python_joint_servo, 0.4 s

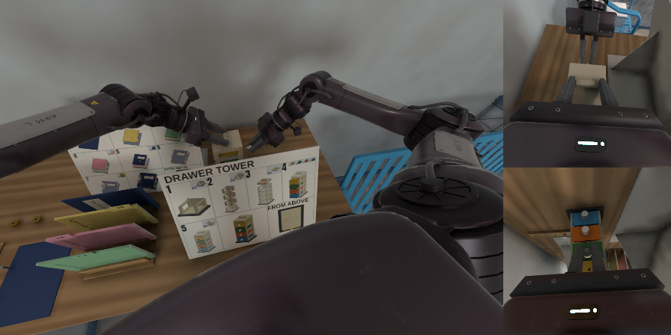R joints 48 68 -54 95 -62 19 38, 505 -243 133, 17 65 -74, -97 26 0, 14. L joints 96 12 -111 72 -25 41 -112, 529 -152 209, -20 -74 -64, -97 26 0, 43. Torso joints 750. Base. Camera 118 -36 649, 49 -26 -83, -47 -88 0
right.servo_j([0.832, 1.186, -0.940, 1.663, -1.083, 0.330, 0.659])
right.gripper.move(0.014)
left.servo_j([1.674, 0.203, -1.944, 1.256, -0.445, 0.710, -1.949])
left.gripper.move(0.043)
torso.move(0.750)
base.move(0.000, 0.000, 0.000)

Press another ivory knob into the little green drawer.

right.servo_j([0.812, 1.154, -0.956, 1.640, -1.056, 0.305, 0.644])
right.gripper.move(0.000)
left.servo_j([1.671, 0.199, -1.949, 1.254, -0.447, 0.705, -1.950])
left.gripper.move(0.033)
